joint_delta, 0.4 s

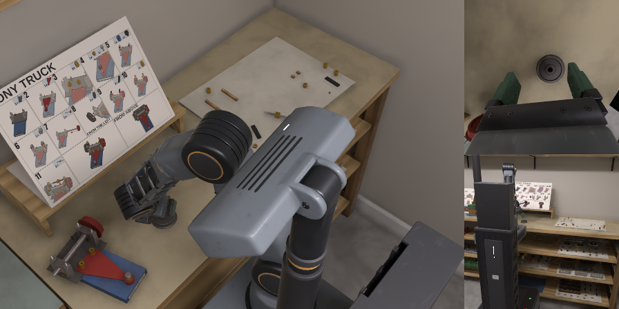R joints -17 21 128 -58 38 126, 450 14 70, 28 -46 -84, -87 -50 -1, 84. Torso joints 505. Base. Camera -219 485 1186, 43 -49 -76, -75 -66 0

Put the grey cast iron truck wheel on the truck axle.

R516530519414483573500
